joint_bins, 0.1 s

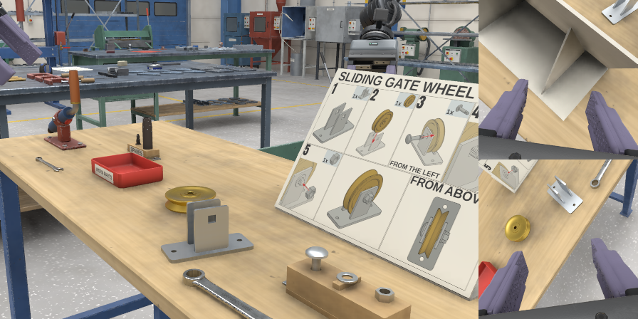R joints -8 76 -2 105 -56 16 -116, 433 -377 292, 31 60 -74, 68 -68 -26, 71. L joints 42 59 -60 91 -43 3 -133, 545 262 214, 36 -56 -74, -86 -51 -3, 66. Torso joints 658. Base. Camera 1236 -588 355, -77 59 -25, 60 80 1

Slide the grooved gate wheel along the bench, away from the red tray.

124 121 131 119 130 141 133 124 123 132 128 141 132 120 133 163 128 128 128 128
